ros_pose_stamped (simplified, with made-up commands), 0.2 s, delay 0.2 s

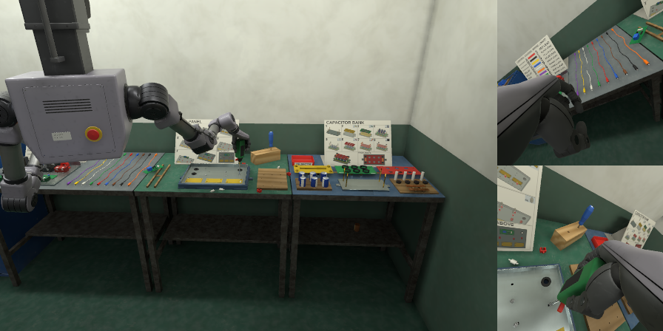R 599 -607 963, 3 4 -100, 54 -84 -1, 35, tips 16 20 124, 23 71 126, 5 71 125, -13 69 121, -32 65 109. L 459 308 1007, 0 0 -100, -100 0 0, 6, tips 16 -31 108, 22 -61 109, 5 -43 74, -11 -40 66, -27 -38 60. Base. Camera -1062 -329 1599, 90 -18 -40, -20 -98 -1
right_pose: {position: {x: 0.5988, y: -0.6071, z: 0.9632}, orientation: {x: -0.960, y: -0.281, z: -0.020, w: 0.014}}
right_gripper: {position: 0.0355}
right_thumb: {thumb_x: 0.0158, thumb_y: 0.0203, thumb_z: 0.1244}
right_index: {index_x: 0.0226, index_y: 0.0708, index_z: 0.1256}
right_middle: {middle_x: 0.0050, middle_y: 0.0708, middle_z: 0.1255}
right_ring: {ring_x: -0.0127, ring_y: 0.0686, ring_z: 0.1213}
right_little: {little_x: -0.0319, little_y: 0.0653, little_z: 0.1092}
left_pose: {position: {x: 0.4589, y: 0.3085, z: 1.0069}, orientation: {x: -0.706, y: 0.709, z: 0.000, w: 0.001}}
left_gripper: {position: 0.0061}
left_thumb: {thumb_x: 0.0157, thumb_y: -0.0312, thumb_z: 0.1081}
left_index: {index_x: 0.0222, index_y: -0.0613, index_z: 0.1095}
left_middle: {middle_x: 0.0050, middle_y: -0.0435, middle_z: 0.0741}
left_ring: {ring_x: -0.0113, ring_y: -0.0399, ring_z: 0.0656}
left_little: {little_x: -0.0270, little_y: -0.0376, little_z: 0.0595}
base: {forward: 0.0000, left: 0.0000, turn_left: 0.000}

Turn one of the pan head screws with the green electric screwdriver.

right_pose: {position: {x: 0.5987, y: -0.6078, z: 0.9663}, orientation: {x: -0.960, y: -0.281, z: -0.021, w: 0.012}}
right_gripper: {position: 0.0205}
right_thumb: {thumb_x: 0.0212, thumb_y: 0.0653, thumb_z: 0.1054}
right_index: {index_x: 0.0206, index_y: 0.0448, index_z: 0.1165}
right_middle: {middle_x: 0.0050, middle_y: 0.0559, middle_z: 0.1205}
right_ring: {ring_x: -0.0127, ring_y: 0.0629, ring_z: 0.1196}
right_little: {little_x: -0.0321, little_y: 0.0652, little_z: 0.1092}
left_pose: {position: {x: 0.4589, y: 0.3085, z: 1.0070}, orientation: {x: -0.706, y: 0.709, z: 0.000, w: 0.001}}
left_gripper: {position: 0.0060}
left_thumb: {thumb_x: 0.0158, thumb_y: -0.0319, thumb_z: 0.1081}
left_index: {index_x: 0.0222, index_y: -0.0605, index_z: 0.1094}
left_middle: {middle_x: 0.0050, middle_y: -0.0434, middle_z: 0.0739}
left_ring: {ring_x: -0.0113, ring_y: -0.0399, ring_z: 0.0657}
left_little: {little_x: -0.0273, little_y: -0.0373, little_z: 0.0589}
base: {forward: 0.0000, left: -0.0001, turn_left: 0.000}
